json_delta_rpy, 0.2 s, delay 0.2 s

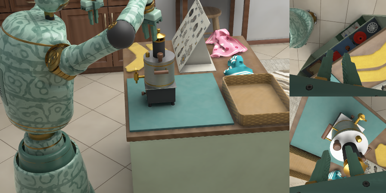R 471 -226 360, 15 8 -99, -43 90 0, 30. L 401 330 257, -1 0 -100, 95 32 -1, 19. Base. Camera -177 -1683 1024, 33 79 -51, 91 -41 -4

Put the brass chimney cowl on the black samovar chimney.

{"right": {"position": {"x": -19.7, "y": -32.8, "z": -35.6}, "rotation": {"roll": -1.2, "pitch": 2.7, "yaw": 0.1}}}
